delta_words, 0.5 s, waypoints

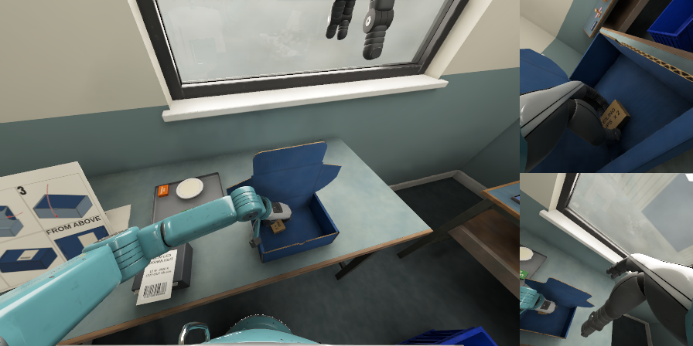R 108 34 260, 0 100 0, 0 0 100, 96, tips 15 -12 123, 21 106 124, 4 106 125. L 55 556 297, -7 98 18, -94 -1 -34, 40, tips 15 -20 124, 21 -76 125, 4 -74 125. Base. Head 0 46. Camera 577, 0 72 69, 100 0 0

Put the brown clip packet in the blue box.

R right 0 L down 3 near 1 open 5t500503500i500497500m500497500
